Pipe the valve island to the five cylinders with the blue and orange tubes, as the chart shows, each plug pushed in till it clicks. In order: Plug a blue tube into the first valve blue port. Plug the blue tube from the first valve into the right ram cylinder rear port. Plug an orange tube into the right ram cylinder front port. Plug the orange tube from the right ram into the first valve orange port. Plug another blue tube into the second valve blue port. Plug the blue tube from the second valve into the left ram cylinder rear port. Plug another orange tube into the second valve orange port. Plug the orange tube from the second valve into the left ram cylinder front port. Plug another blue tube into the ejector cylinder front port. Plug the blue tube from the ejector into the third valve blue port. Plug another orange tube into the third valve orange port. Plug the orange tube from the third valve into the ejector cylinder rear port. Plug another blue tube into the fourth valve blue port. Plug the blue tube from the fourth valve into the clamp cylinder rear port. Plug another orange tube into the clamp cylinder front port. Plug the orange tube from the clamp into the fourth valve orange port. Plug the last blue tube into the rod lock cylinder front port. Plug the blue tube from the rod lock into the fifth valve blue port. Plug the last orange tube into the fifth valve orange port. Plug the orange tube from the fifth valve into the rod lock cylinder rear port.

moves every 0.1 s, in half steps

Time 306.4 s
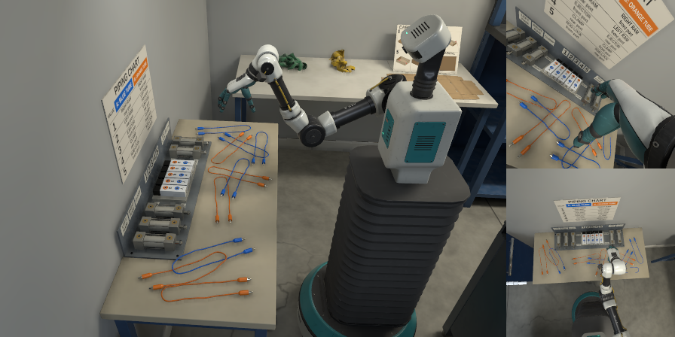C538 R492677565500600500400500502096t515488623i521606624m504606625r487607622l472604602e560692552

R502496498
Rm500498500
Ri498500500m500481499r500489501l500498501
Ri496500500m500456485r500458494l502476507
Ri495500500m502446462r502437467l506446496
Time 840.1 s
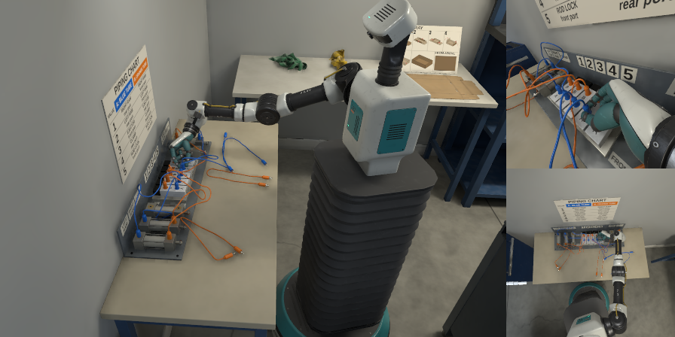C538 R438736554525567430407498464004t520536623i516562625m507546563r489543556l478542551e522684578

hold
Rt500499500i499500500
Ri500499500
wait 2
Rt498497501m500499504r500499502l500499501
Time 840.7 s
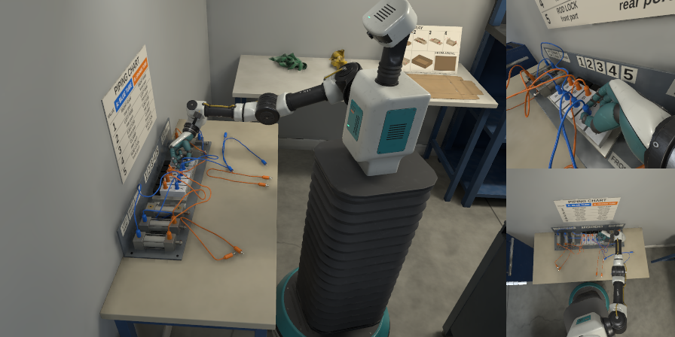C538 R437736554525567430407497464007t521534623i516564625m507545563r489543556l478542551e522684578

Rt496496501i499500500m500499506r500500504l501498505
R506496497t496496501m500499504r500499503l500499503
Rt497498501m500498505r500498506l501498503
Rm500499504l501498503
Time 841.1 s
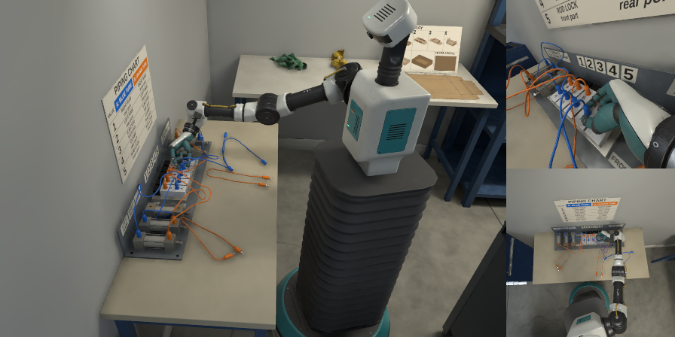C538 R438736554525567430407497464009t517530624i515565625m507543570r490541562l478539556e522684578

Rm500499504r500501503
Rt498499500r500500502
Rm500501502l500500501
R504488502t498498500i500501500
R503476508r500500501l500501501
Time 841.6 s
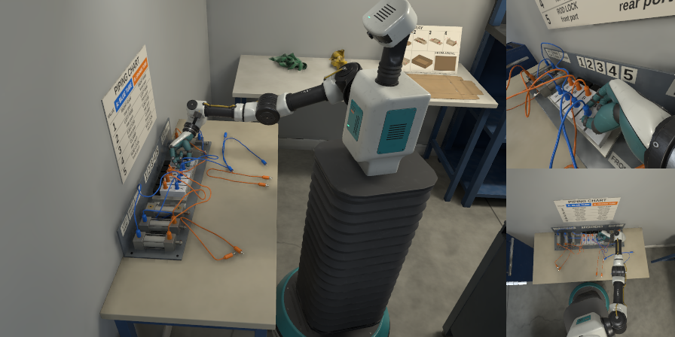C538 R438735555525567430407498464011t515529624i515565625m507543574r490540565l478538558e522684578

R502450522
R504418536l500501501
R513408541502500502500
R531424529508498503500
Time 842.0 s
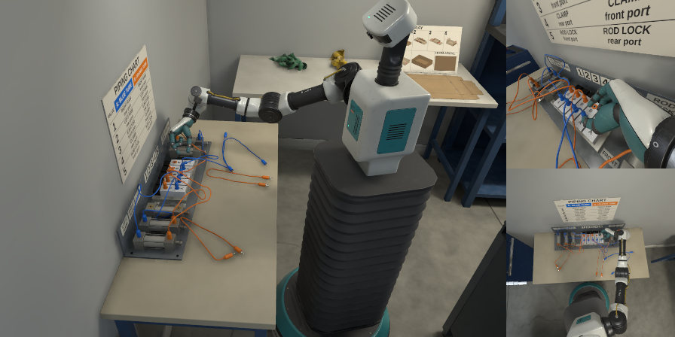C538 R438721562525568431407497464012t515528624i515566625m507544574r490541566l478539559e526686584

R546444517513494505500
R562458513517492506500l501500500
R578472512519492506500
R592484510521492508500
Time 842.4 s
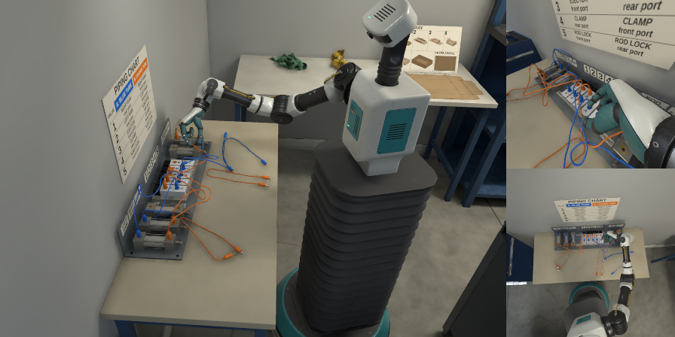C538 R451715565525577441409498460012t515528624i515566625m507544574r490541566l479539559e537694595

R608496510525490511500
R622512511530486513500
R622540509532486513500
R609566506532486513500
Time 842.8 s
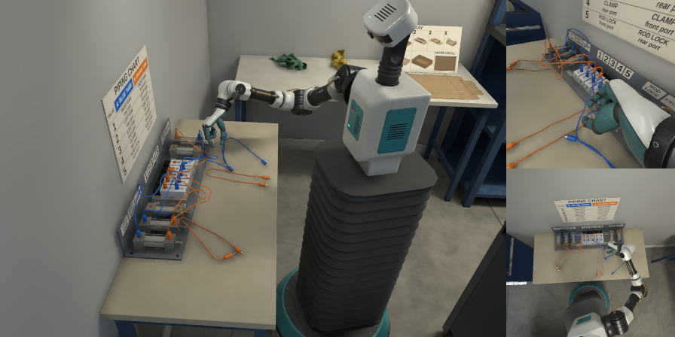C538 R474720568521590461412500452012t515528624i515566625m507544574r490541566l479539559e559696613

R579582503523488511500
R551582502515492508500
R522566502509496505500
R510544499
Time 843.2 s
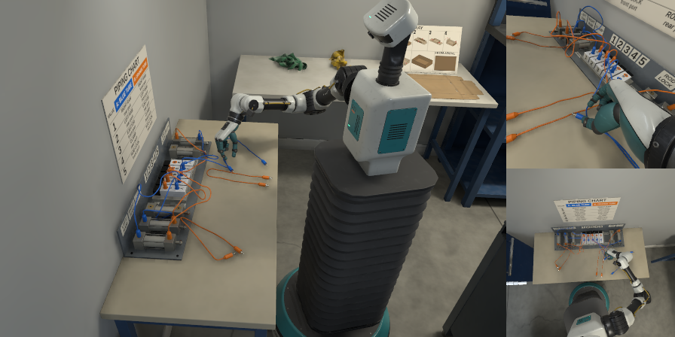C538 R483735569517594471415500448012t515528624i515566625m507544574r490541566l479539559e571697617

R502520498
R502506498
hold
hold
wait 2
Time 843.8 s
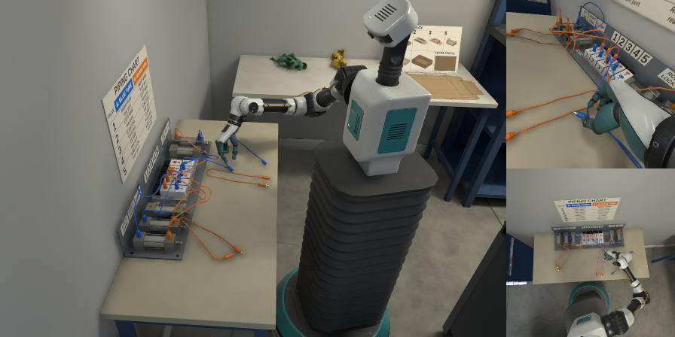C538 R483737569518594471415500448012t515528624i515566625m507544574r490541566l479539559e572699616

R496498498
hold
hold
hold
R500508496
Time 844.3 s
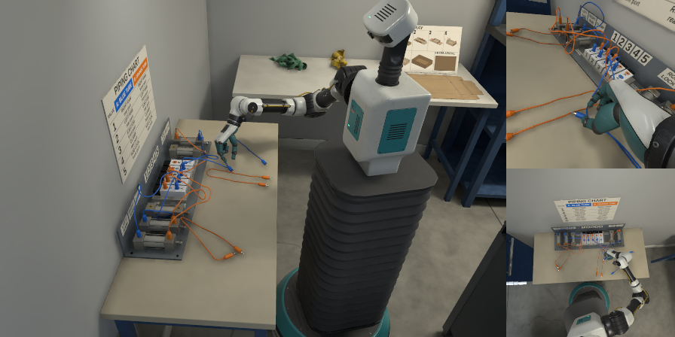C538 R482737569518594471415500448012t515528624i515566625m507544574r490541566l479539559e572699615

R499520494
R501530492
R501532494500500498500
R501530494
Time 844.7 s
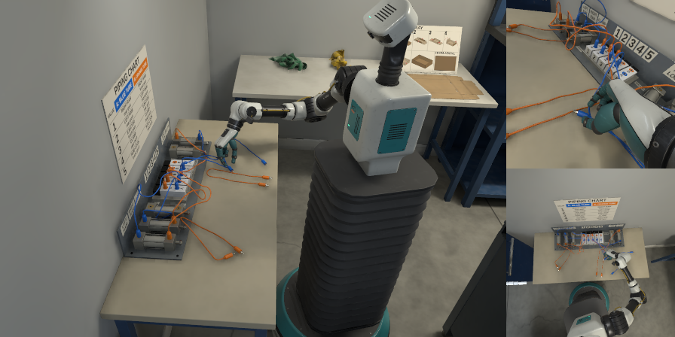C538 R482743568518594471415500448012t515528624i515566625m507544574r490541566l479539559e572703611

R500526496
R502520498
R502514500
hold
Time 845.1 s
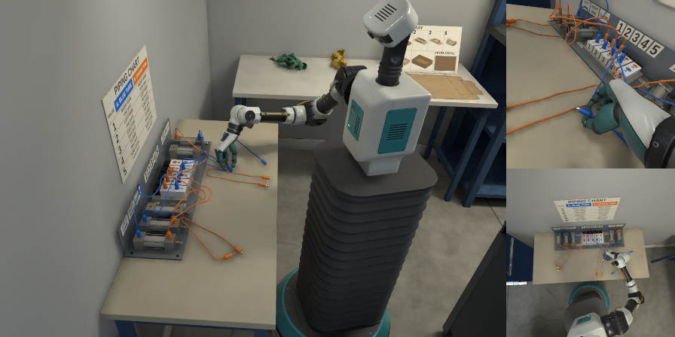C538 R482747568518594471415500448012t515528624i516566625m507544574r490541566l479539559e572706609

hold
Ri499500500
Rt501505500i500496500
R502504498t500505500
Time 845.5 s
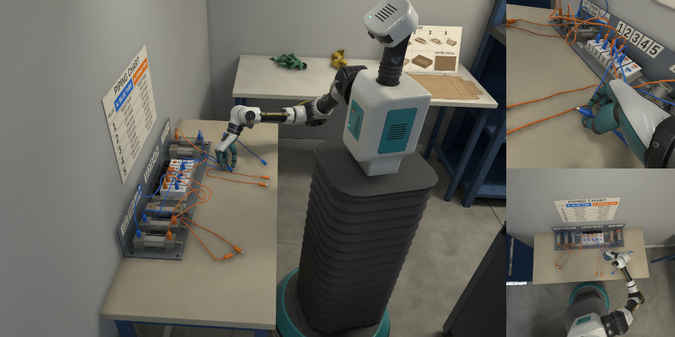C538 R482747568518594471415500448011t515529624i515565625m507544574r490541566l479539559e572706609

Rt500505500i500496500
Rt500504500i500495500
R504504500t500504500i500495500
Rt500499500i501494500
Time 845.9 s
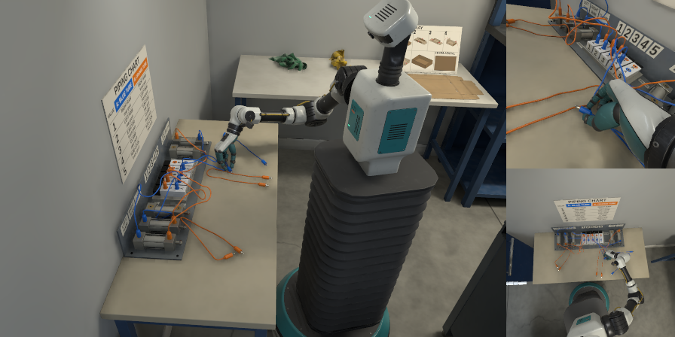C538 R482747568518594471415500448004t515534625i515562626m507544574r490541566l479539559e572706608

Rt500506498i501492498
Rt501515495i502484494m500500498r500500498l500500498
Rt502524491i504477490m500500497r500500497
Rt502524490i504476489m500500497r500500497l501500497
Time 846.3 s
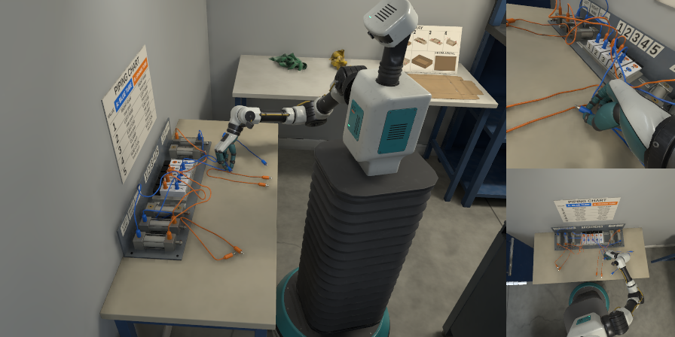C538 R482747568518594471415500448000t515537624i516558625m507544572r490541564l479539558e572706608

Rt502520493i504480492m500500497r500500497
Rt501514495i501485494m500500497r500500497l501501498
Rt501508498i498491497m500500497r500500497l500500498
Rt501506499i497493498r500501498l500501499
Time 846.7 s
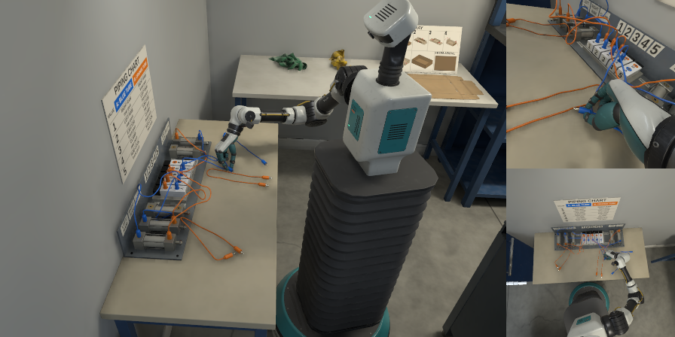C538 R482747568518594471415500448000t514537624i517558625m507544568r490540560l479540555e572706608

Ri500493498m499500500r500501500
hold
Rt502509497i501491497m500500502r500500501l500500501
R500500500500502500500t502511497i501490497m500500501
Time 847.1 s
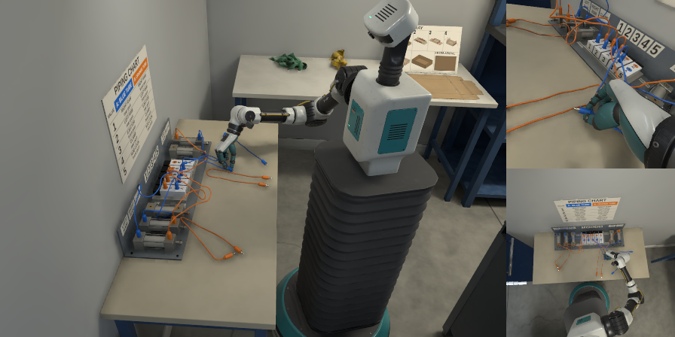C538 R482747568518594471415500448000t514536625i516558626m506544568r490541560l479541555e572706608

R499488506
R496474515500506500500
R491462531500522500500t501508498i501492498
R491462545500540500500
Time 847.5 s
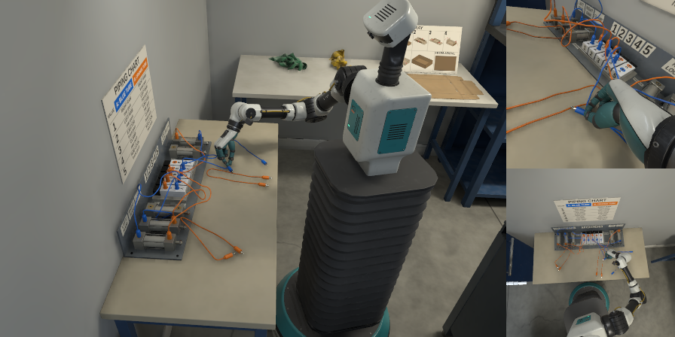C538 R481744571516594469412500453000t515541623i517553624m506544569r490541561l478540555e573702613

R493470549502552500500t501505498i501495498
R494478541500554500500t500501501i500499501m500500506r500499505l500499504
R496486521500536500500t500502501i500499501
R498492504500516500500i500497500m500500504
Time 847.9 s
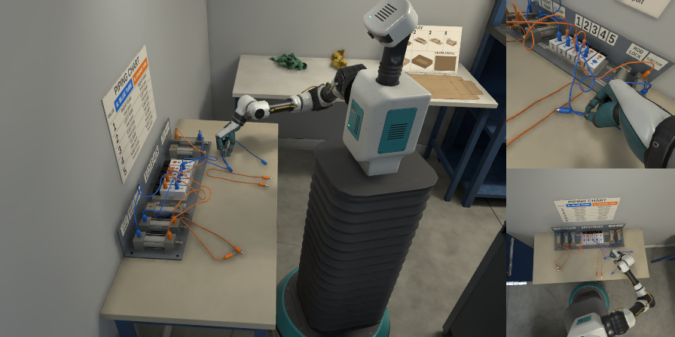C538 R480739580506594466401500484000t515541625i516554626m506543574r490540565l478539558e579694621

Rt501507498i501492498
R500500498t502515494i503485494m500500497r500500497l501500498
Rt501506498i501494498
Rm500500497r500500497l501500497
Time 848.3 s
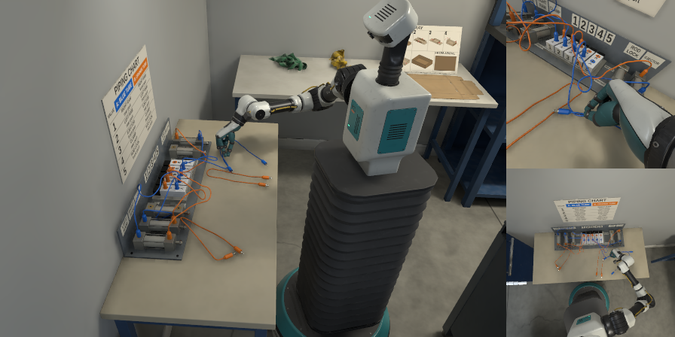C538 R479739580505594466401500485000t515542624i517552626m506544572r490540563l479539557e579695621

Rt500504498i500495498m500500497r500500498
R503496488500490500500t500502499i500498499m500500498
R505496473500478500500t500494499i499506500m500500501r500500501l500500502
R508500461500468500500t500488500i499513500m500500504r500501503l500500503
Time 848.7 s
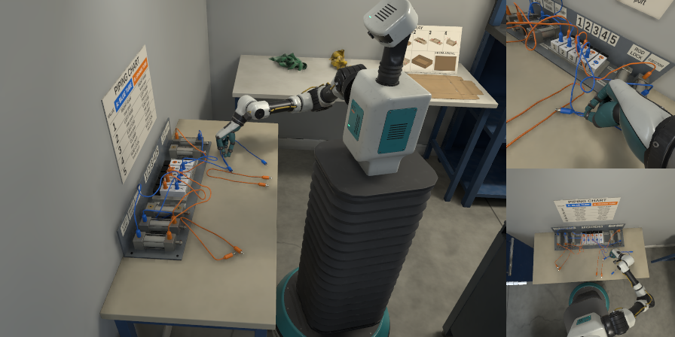C538 R480739578508594466402500479000t515540624i516553625m506544570r490540562l479539556e578696620

R509504457500464500500t500487500i499513500m500500502r500501503
R511506455500466502500i499509500m500500502r500500502l500500502
R511508456500468502500m500500502r500500502
R509512469500476500500t500499500
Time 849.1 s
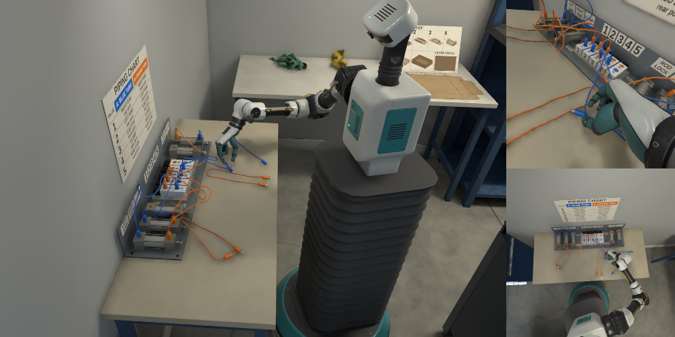C538 R482741569515594469410500457013t515528624i515566625m506544574r490540565l479539559e575702614

R502516484500484500500
R501520494500490500500
R502522498
R504518502
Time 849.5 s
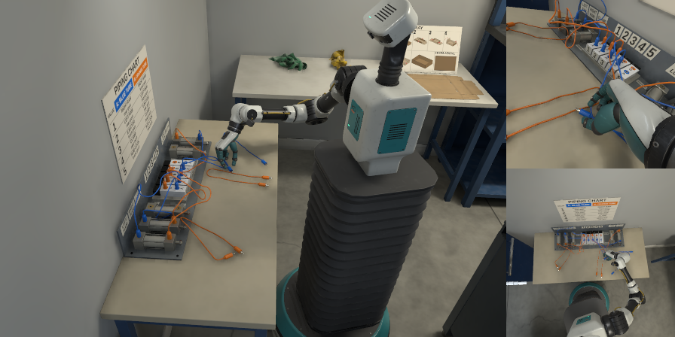C538 R483745568517594470414500449013t515527624i515566625m506544575r490541566l479539560e573705610

R508508503
R513502505
R515500506t501501500i500499500
R511504505
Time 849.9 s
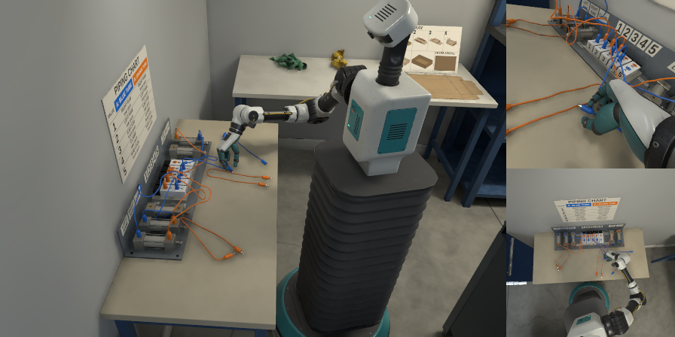C538 R485747569517594471414500449013t515527624i515566625m506544575r490541566l479539560e575704612

R506508501t500501500
R502506498
R500502498
Rt500501500i500497500
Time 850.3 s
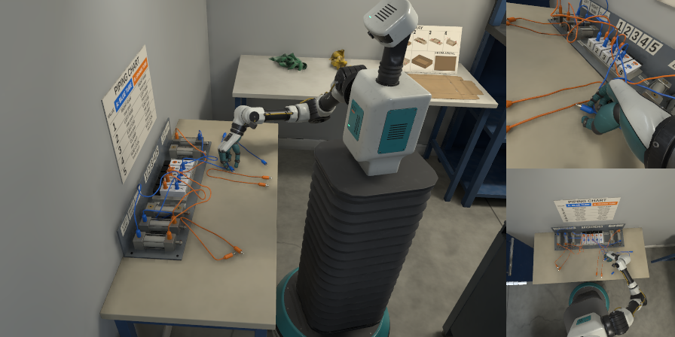C538 R485748569517594471414500449012t515528624i515566626m506544574r490541566l479539560e576704612

Rt500504500i500495500
Ri500494500
Rt499504500i500494500
Rt499504500i500494500
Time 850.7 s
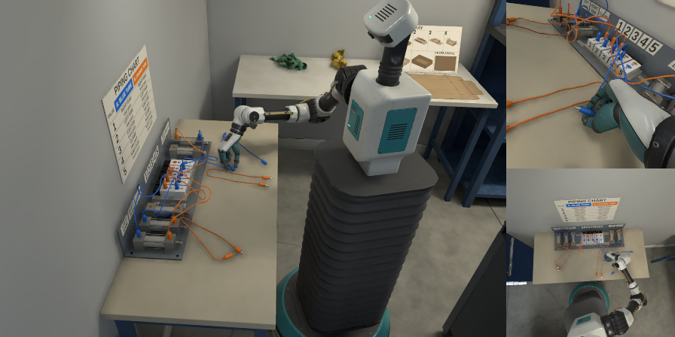C538 R485748569517594470414500449006t516531624i515561626m506544575r490541566l479539560e576704612

Rt500504500i501493500
Rt500504500i501495499
Rt500507498i502490497m500500499r500500499
Rt501517495i503481493m500500497r500500497l500500498
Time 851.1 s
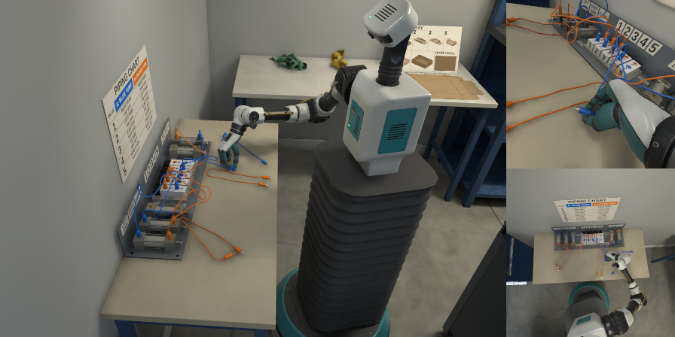C538 R485748569517594470414499449003t516533625i516557626m506544574r490541566l479539560e576704612

Rt502525490i505473488
Rt502525490i505473488m500500497r500500497l501500497
Rm500500497r500500497
Rt502525490m500500497l501501498
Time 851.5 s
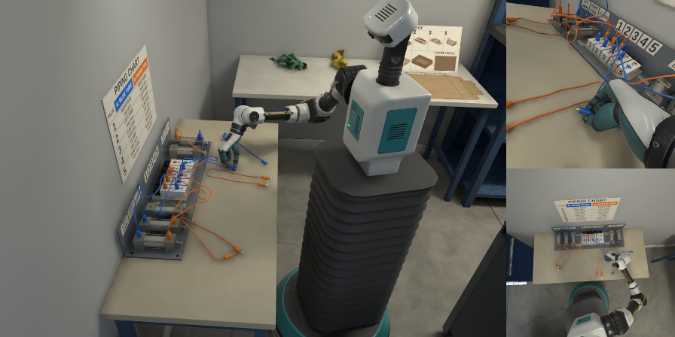C538 R485748569517594470414500449001t516534624i516556626m506544570r491541562l479539556e576704612

Rm500500497r499500497l500500498
hold
Rm500500497r500500497l500500498
R500498498
R500488504m500500497r500501498l500501498
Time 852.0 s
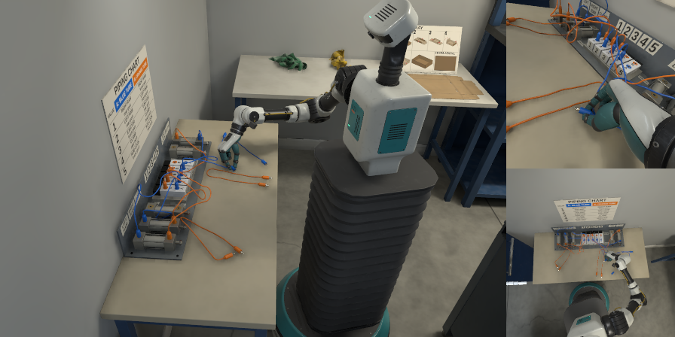C538 R485748569517594470414500449001t516534624i516556626m506544566r490540558l479540553e576704612

R497478512500504500500
R491466527500516500500t502521492i504478490m500501498r500501498l500501498
R488464538500528500500t501514496i502484495m500501498
R489468542500540500500t501513496i502486495r500501499l500501499
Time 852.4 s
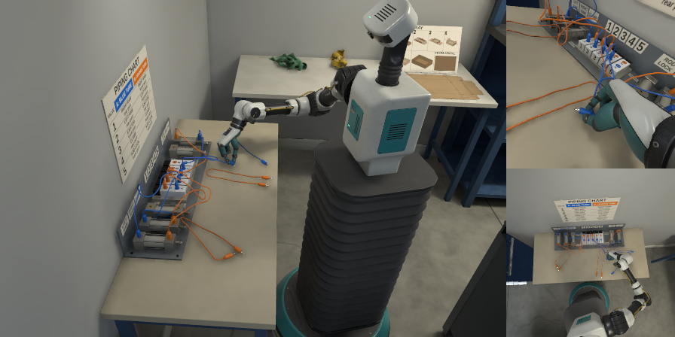C538 R483743574514594469409500458002t515534625i516556626m506545563r490541556l478541551e576697619

R490476537500546502500r499502499
R491482531500550502500t501514496i502485495
R493486525500550500500t502516495i503483494
R492488523500550500500t502519494i504481492
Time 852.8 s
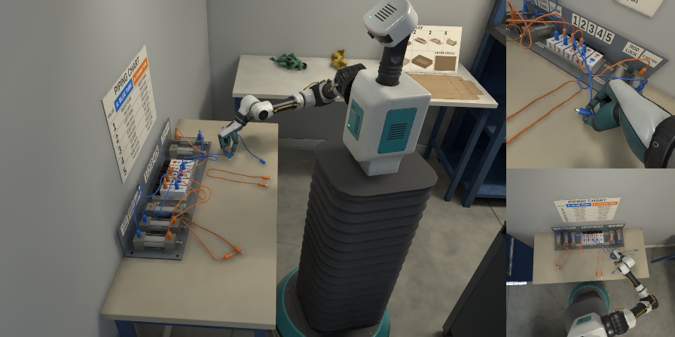C538 R481739581503594466401499489002t515533625i516556627m506545563r490543555l478542551e581691624

R492492521500550500500i504480492
R492494521500550500500i500481492
R494494521500550500500i498489495
R494494519500552500500t504513495i500487494m500500501r500500501
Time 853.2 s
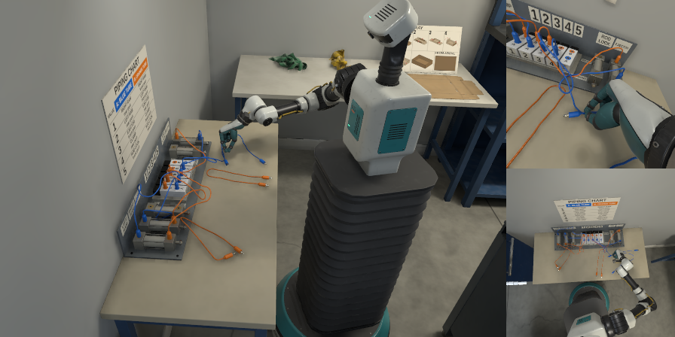C538 R479738586491594467403499524000t512540623i518548624m506545563r490543555l478542551e585695622

R495496513500540500500t505514495i502486494l501500501
Rt505516494i502485493
Rt505517494i502483492
Rt505518493i503482491
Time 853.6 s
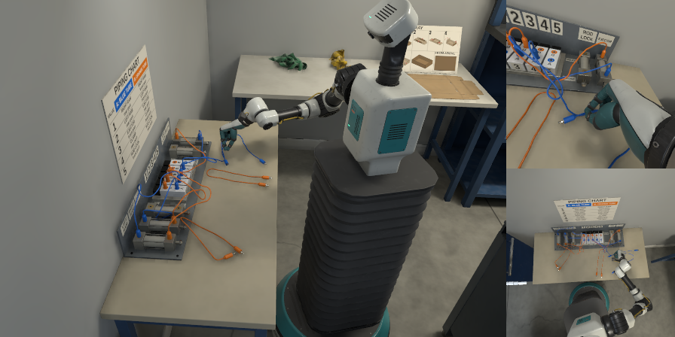C538 R478738588486594469409499540000t511540623i517547624m506545563r490543557l478542552e585700618

R500492500t505515494i503486493m500500501r500499501
R498480504t505504497i501499498m500499504r500498503l501498502
R496470519508498497500t504490500i499515501m500500506r500497505l500499503
R492468537527490489500t503484501i498521502m500500506r500499505l500499505
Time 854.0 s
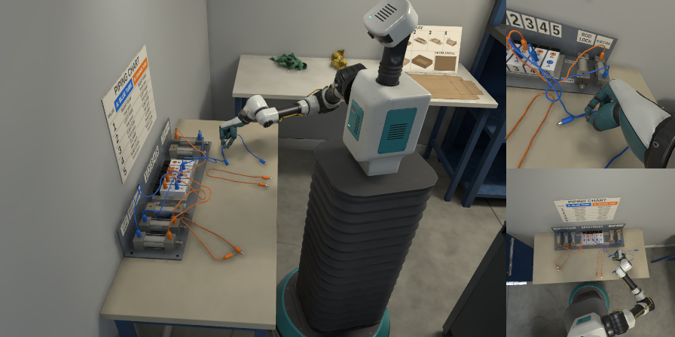C538 R478735590486594470408499540000t513539622i518551624m506544567r490541560l479540554e584696621

R486472556546484481500i498518502m500500506l500499503
R481480568558480477500t500493501m500499504r500500502
R480488575564480479500m500499503r500500502l500500502
R483496578568478480500r500500502
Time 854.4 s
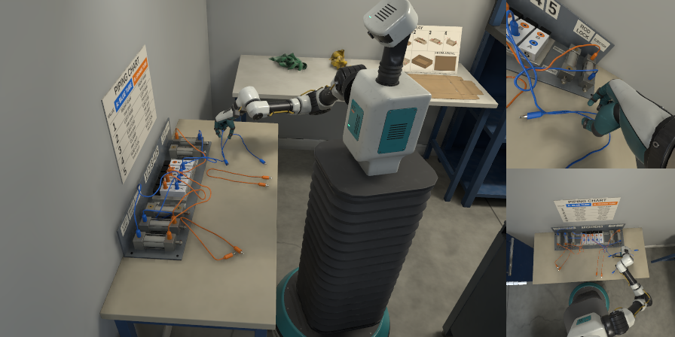C538 R475731605501600504404499528016t514525624i516569626m506544574r490540564l478540557e575699617

R485500578570478482500t501501500i499500500r500500502
R486504576573478486500r500500502l501500501
R488508572573478490500
R489514568572476492500
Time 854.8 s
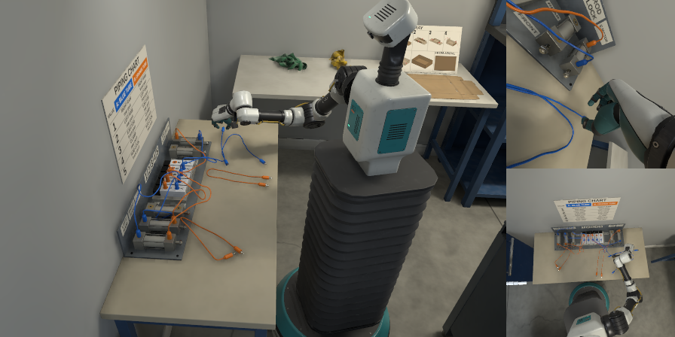C538 R472732622506586550401500513015t515526624i515569626m506543574r490540566l479540559e570708605

R493524561566478493500l500499501
R496538557554484496500
R499542544538488500500
R499534530
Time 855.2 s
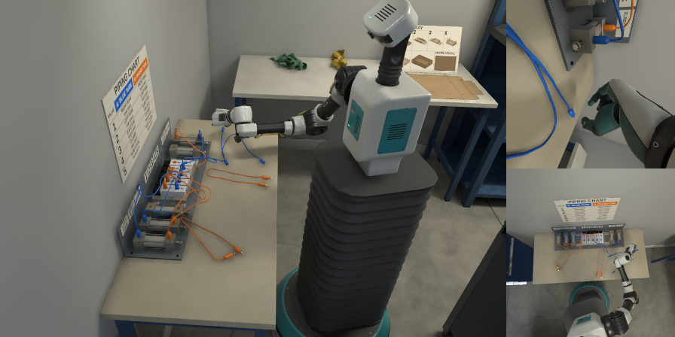C538 R471737635502562578400500502015t515526624i515569626m506543574r490540566l479539560e573712601

R502522516t500501501
hold
R502500502
hold
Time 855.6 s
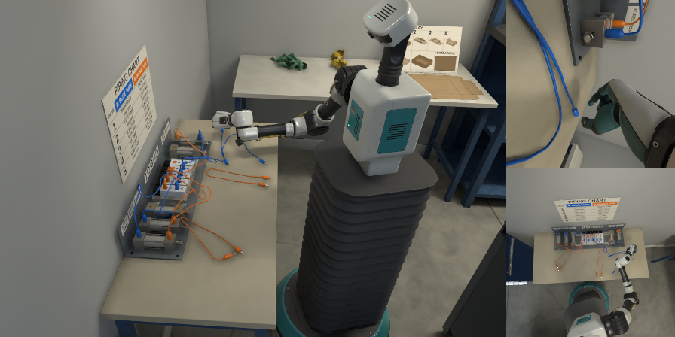C538 R471740637500560580400500500014t515527625i515569626m506543574r490540566l479539560e574712601

hold
R501506508
R500514518
R501522524
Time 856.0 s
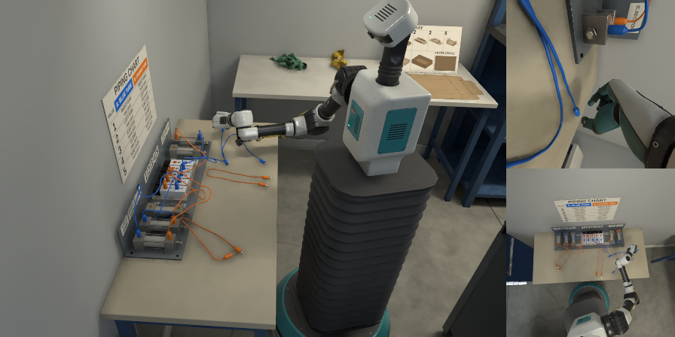C538 R471742639500560580400500500014t515527625i515569626m506543574r490540566l479539560e574712601

R502524522
R502522514
R503518506
R502514500
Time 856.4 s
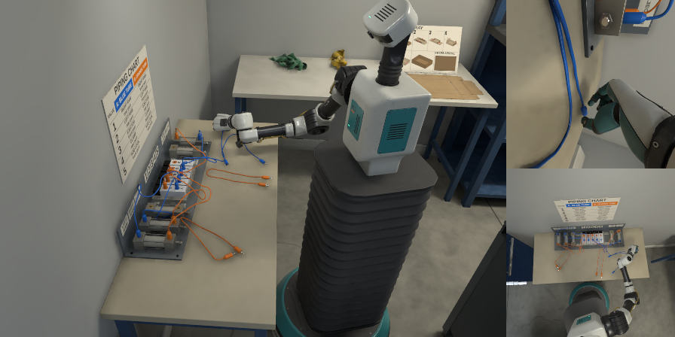C538 R471747643500560580400500501014t515527625i515569626m506543574r490540566l479539560e574712602

R502510498
R500504498
R500500498
hold
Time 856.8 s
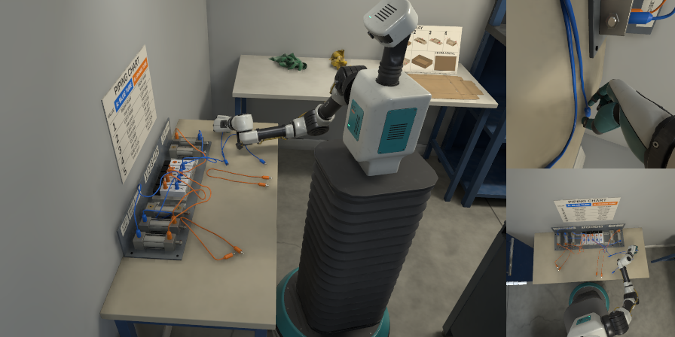C538 R471749642500560580400500500014t514527625i515569626m506543574r490540566l479539560e574712601

hold
Ri500499500
R500496498t501506500i500494500
hold
Rt501506500i501493500
R502496500t501506500i501493500
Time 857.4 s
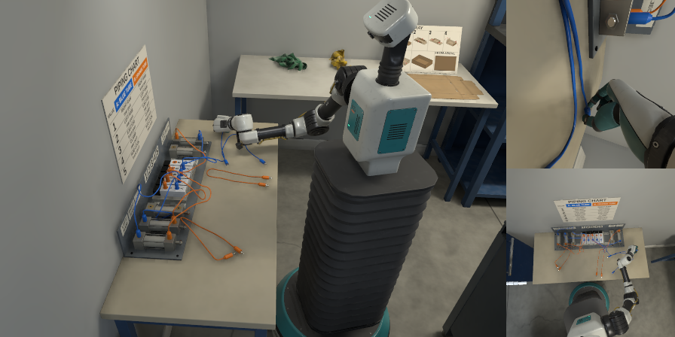C538 R471749642500560580400500500005t515533625i515563626m506543574r490540566l479539560e574712601

Rt501506500i501493500
Rt500506499i501492499
Rt501509497i502489496m500500499r500500499l500500499
Rt502516494i503482493m500500497r500500497l501500497
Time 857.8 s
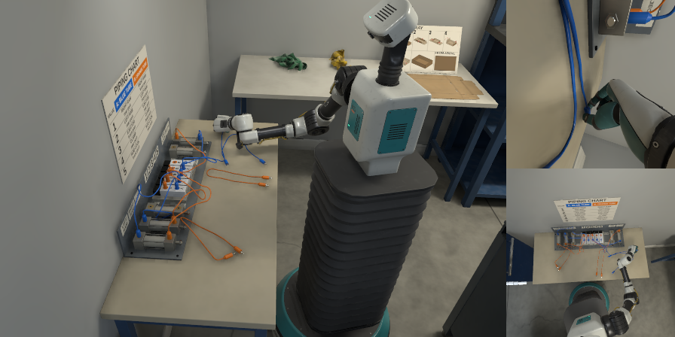C538 R471749643500560580400500500001t515535625i516559626m506543574r490540566l478539559e574712601

Rt501512495i502487495
Rt501512496i502488496m500500497r500500497l501501497
Rm500500497r500500497l501501497
Rm500500497r500500497
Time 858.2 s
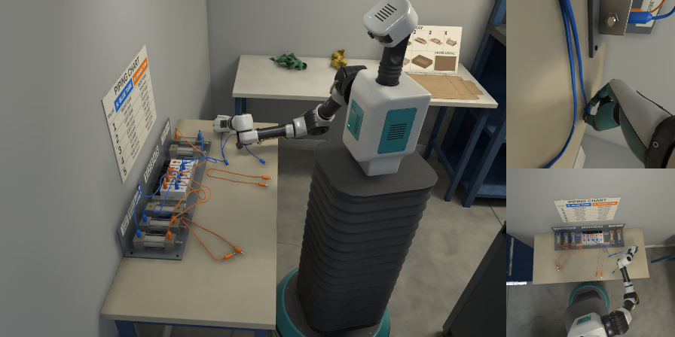C538 R471749643500560580400500500001t515535624i516559626m506544570r490540562l479540555e574712601

Rm500500497r500500497l500500498
hold
R502492496m500500497r500501497l500500498
R503482490
R504464479m500500497r500501498l500501498
